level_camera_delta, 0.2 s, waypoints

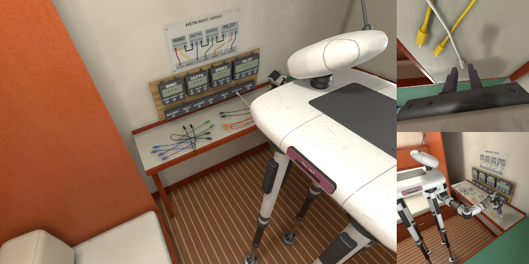R 485 862 1211, 39 87 29, -60 0 80, 25. Base. Camera 1705, -7 68 73, 99 11 0

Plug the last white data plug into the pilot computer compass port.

R513526508500498499500 B500500500
